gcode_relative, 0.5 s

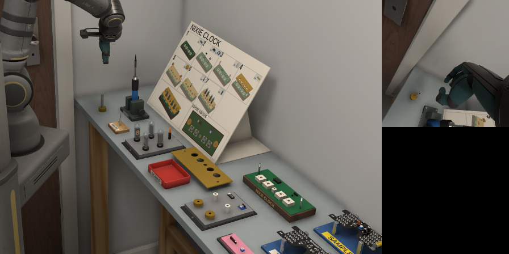R 458 -88 963, 1 0 -100, 91 42 0, 7, tips 14 25 91, 15 54 92, 5 37 62. Camera -1169 -741 1659, 87 20 -46, 25 -97 6

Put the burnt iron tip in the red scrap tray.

G91 G1 X7.1 Y-75.1 Z39.3 A0.0 B-0.1 C-3.9 S7.2
